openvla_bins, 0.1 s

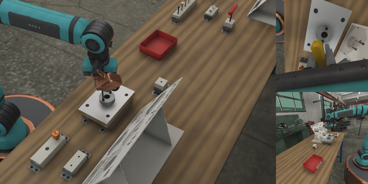R -129 -19 1232, -1 68 73, 100 4 -2, 17. Camera 1041, 2 -68 -73

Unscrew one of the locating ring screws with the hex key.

128 128 128 129 107 107 2
